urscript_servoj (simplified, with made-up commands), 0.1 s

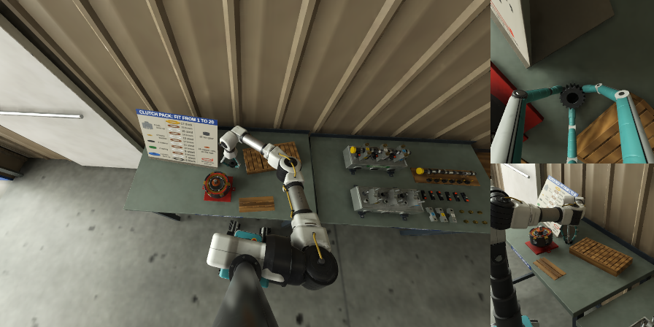R joints 72 -8 -93 50 -104 79 -62, 526 199 15, 0 0 -100, 53 -85 0, 47, tips 0 -29 200, 26 15 200, -27 15 200. Torso joints 464. Base. Camera 39 10 1117, 42 8 -91, 20 -98 0
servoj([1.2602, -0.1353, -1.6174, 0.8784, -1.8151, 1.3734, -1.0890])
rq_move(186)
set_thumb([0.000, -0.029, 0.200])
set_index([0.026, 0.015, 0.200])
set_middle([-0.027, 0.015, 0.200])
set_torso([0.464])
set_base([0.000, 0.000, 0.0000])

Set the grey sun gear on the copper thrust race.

servoj([1.2600, -0.1353, -1.6176, 0.8774, -1.8154, 1.3733, -1.0897])
rq_move(210)
set_thumb([0.000, -0.014, 0.195])
set_index([0.007, 0.004, 0.193])
set_middle([-0.008, 0.004, 0.193])
